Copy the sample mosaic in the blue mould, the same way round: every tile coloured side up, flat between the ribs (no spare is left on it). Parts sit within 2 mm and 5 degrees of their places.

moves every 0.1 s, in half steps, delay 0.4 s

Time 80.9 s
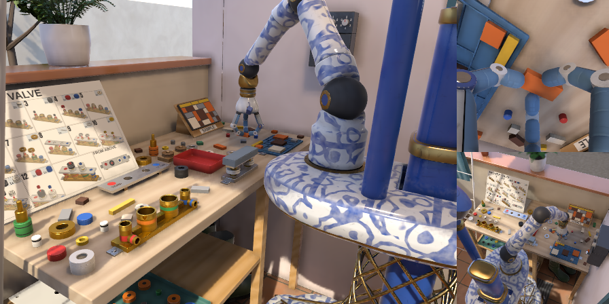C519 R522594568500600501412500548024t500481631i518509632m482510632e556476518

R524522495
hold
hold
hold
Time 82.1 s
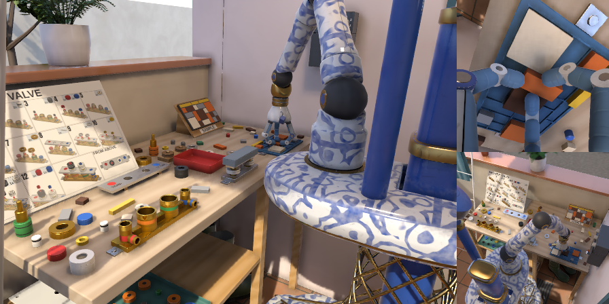C519 R548601563500600499415500552024t500481632i518509632m482509632e567473517

R504500499
hold
hold
hold
Ri497499499m503500499
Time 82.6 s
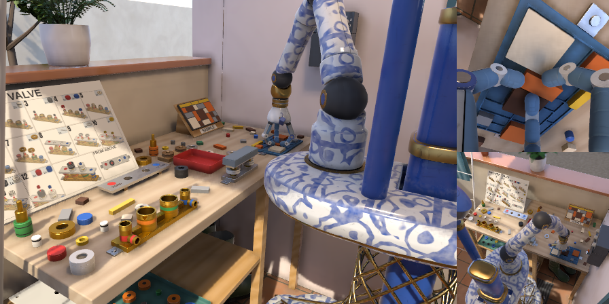C519 R548602563500600500415500552024t500481632i518509632m482509632e567474517

Rt500500499i499500500m501500500
Rt500499500i501501500m499501500
Rt500498500i502501500m498501500
Rt500497501
Rm498501500
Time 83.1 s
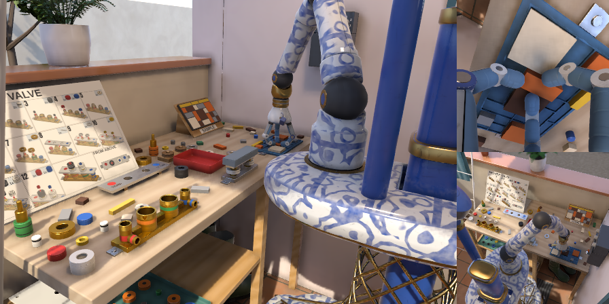C519 R549602563500600500415500552024t500481632i518509632m482509632e567474517

hold
hold
hold
hold
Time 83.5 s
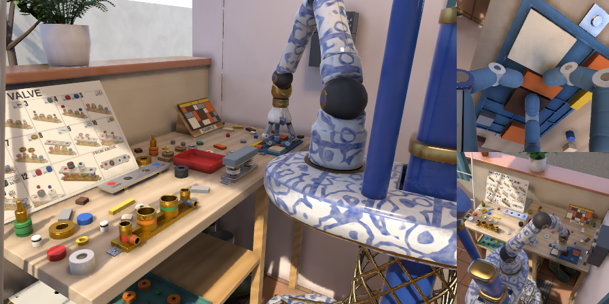C519 R549602563500600500415500552028t500479632i519510632m480510632e567474517

R496480499t500499500i501501500m499501500e509492491
R484464498
R451462496500504500500t500499500i501501500
R413472495500510500500t500499500i501501500
R388484494500514500500
R382492493500516500500m500501500
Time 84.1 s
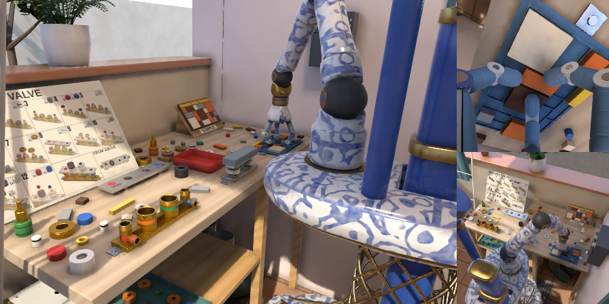C519 R548599563500600500415500552030t500477632i520511632m479511632e568473516

R378498492500518500500
R380502492500516502500
R386508493500514502500
R400514493500512502500
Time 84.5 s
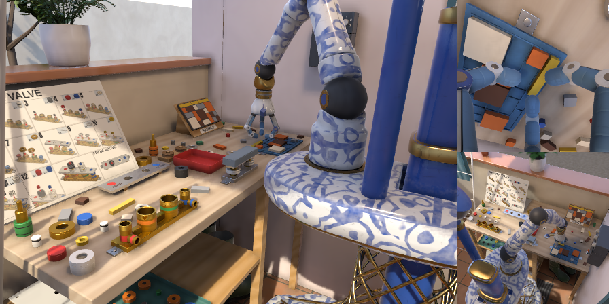C519 R529594561500600500419500558032t500476632i521512632m479512632e561472513

R429522495
R459524497500502502500
R482516498
hold
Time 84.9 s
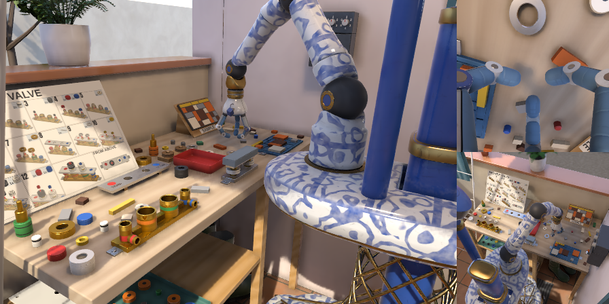C519 R504595560501600500426501567032t500476632i521512632m479512632e547477515

hold
hold
R500514500
R498528502500502500500
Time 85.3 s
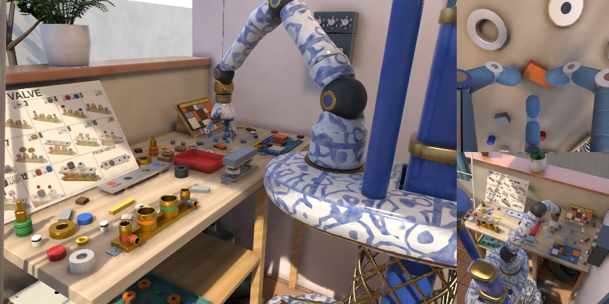C519 R496599559500600500427500569032t500476632i521512632m479512632e540482516

R498530502
R498522500
R500512498
hold
